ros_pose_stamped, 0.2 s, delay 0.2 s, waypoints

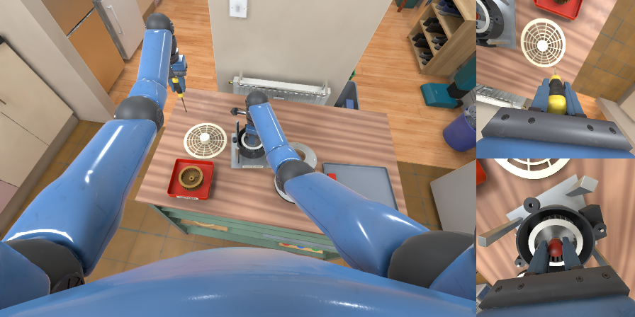R 628 -76 99, 0 0 -100, 96 -28 0, 28. L 738 214 290, 0 0 -100, 1 100 0, 27. Base. Head -1 61. Camera 96 -1 873, 49 -1 -87, -2 -100 0
right_pose: {position: {x: 0.6284, y: -0.0757, z: 0.0988}, orientation: {x: 0.800, y: 0.600, z: 0.000, w: 0.001}}
right_gripper: {position: 0.0284}
left_pose: {position: {x: 0.7379, y: 0.2140, z: 0.2900}, orientation: {x: 0.007, y: 1.000, z: -0.001, w: 0.000}}
left_gripper: {position: 0.0267}
base: {forward: 0.0000, left: 0.0000, turn_left: 0.000}
head: {pan: -0.019, tilt: 1.061}

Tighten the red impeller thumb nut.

right_pose: {position: {x: 0.6277, y: -0.0757, z: 0.0983}, orientation: {x: 0.952, y: 0.306, z: 0.000, w: 0.001}}
right_gripper: {position: 0.0000}
left_pose: {position: {x: 0.7376, y: 0.2140, z: 0.2904}, orientation: {x: -0.001, y: 1.000, z: -0.001, w: 0.000}}
left_gripper: {position: 0.0003}
base: {forward: -0.0003, left: 0.0005, turn_left: 0.000}
